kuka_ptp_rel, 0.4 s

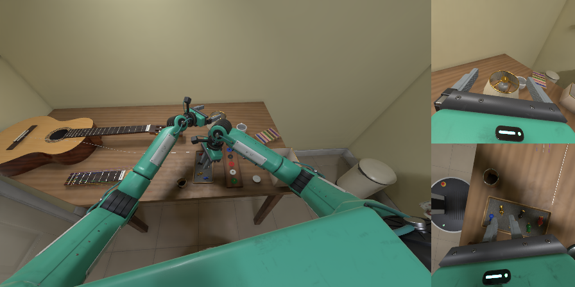R joints 38 24 -46 102 -119 94 132, 539 -60 79, -4 38 -92, 98 21 4, 26. L joints 45 2 -41 69 -117 31 -34, 774 -139 195, 55 -81 -22, -83 -56 0, 110. Torso joints 643. Camera 133 -19 672, 65 -15 -74, -23 -97 0

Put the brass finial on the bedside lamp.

R: PTP_REL {A1 -0.73, A2 -1.22, A3 0.08, A4 -2.08, A5 -0.07, A6 -1.14, A7 1.52}
L: PTP_REL {A1 0.33, A2 -1.10, A3 -0.59, A4 -2.09, A5 1.58, A6 -0.87, A7 -2.10}
